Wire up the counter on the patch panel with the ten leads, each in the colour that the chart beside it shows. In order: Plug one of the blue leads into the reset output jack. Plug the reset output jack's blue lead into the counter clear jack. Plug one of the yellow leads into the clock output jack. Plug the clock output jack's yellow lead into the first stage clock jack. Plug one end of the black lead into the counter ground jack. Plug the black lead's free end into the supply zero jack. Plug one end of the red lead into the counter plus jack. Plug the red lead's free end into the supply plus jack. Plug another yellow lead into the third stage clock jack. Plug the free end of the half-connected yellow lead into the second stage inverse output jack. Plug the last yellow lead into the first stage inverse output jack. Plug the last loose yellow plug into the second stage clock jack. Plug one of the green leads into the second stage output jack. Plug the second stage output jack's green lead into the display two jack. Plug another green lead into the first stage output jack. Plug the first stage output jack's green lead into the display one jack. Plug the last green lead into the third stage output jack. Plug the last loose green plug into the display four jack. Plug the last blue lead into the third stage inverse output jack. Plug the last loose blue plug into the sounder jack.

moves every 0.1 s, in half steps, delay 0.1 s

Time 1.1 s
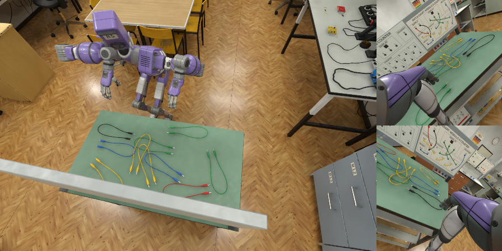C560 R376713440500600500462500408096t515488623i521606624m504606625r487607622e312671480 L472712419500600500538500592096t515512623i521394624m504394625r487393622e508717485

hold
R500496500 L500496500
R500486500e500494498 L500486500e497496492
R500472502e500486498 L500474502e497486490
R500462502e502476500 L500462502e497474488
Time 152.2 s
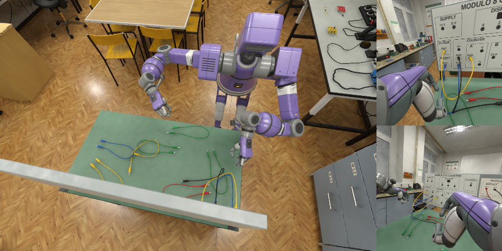C560 R469698383556575465501457410010t518529606i518565608m507543574r490540566e459689490 L547716324457587475474514596010t518471606i517435608m506456574r490460566e629714364

B502487468
B503478451
B503474445
B503475446
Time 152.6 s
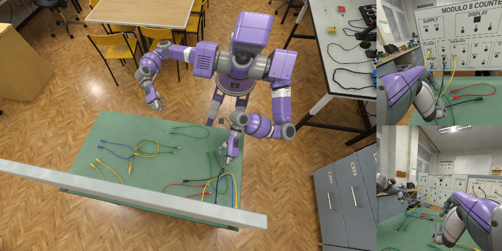C560 R453698397551575458490457410010t518529606i518565608m507543574r490540566e456689505 L522716329454587481487514598010t518471606i517435608m506456574r490460566e609714359

B502480456
B501488472
hold
hold
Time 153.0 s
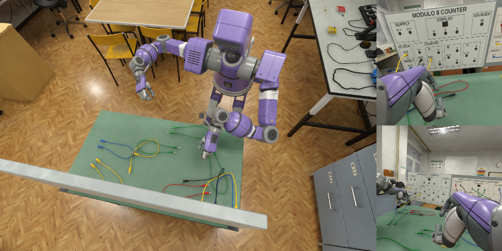C560 R442698409547575454481457411010t518529606i518565608m507543574r490540566e455689516 L505716335452587485495514599010t518471606i517435608m506456574r490460566e594714357

hold
hold
hold
hold
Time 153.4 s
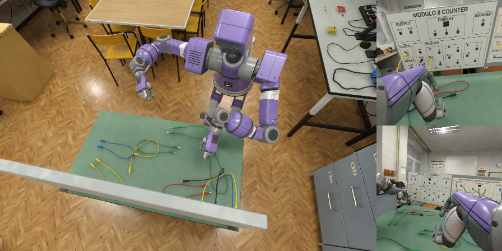C560 R443698408547575454482457411010t518529606i518565608m507543574r490540566e455689516 L507716334452587485495514599010t518471606i517435608m506456574r490460566e595714357

hold
L484512481
L468526460501502502500
L457538447
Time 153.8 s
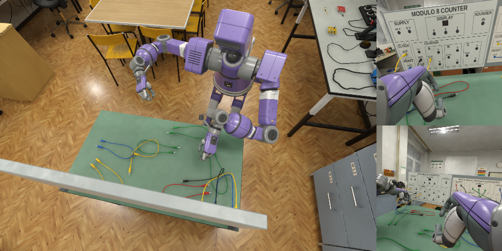C560 R443698408547575454482457411010t518529606i518565608m507543574r490540566e455689516 L503719330452587486495514599010t518471606i517435608m506456574r490460566e593714357

L454544442
L454550440e475500503
L454554442e473498504
L459562447e472502507
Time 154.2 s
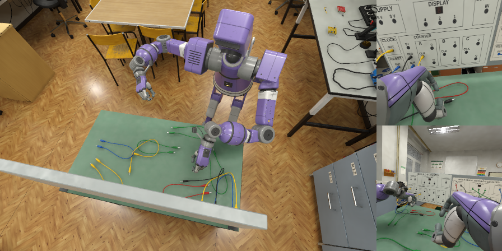C560 R443698408547575454482457411010t518529606i518565608m507543574r490540566e455689516 L495728319452587486496513599010t518471606i517435608m506456574r490460566e589714358

L462566454
L469570459
L476568469
L484560481
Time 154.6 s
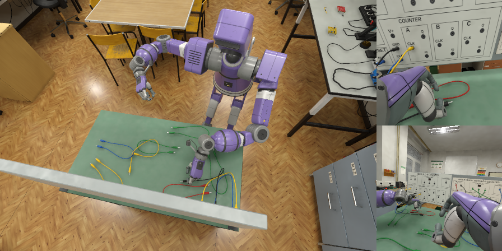C560 R443698408547575454482457411010t518529606i518565608m507543574r490540566e455689516 L488742309452587487496513599010t518471606i517435608m506456574r490460566e583716360

L490550489
L496536495
L499528498
L500520500
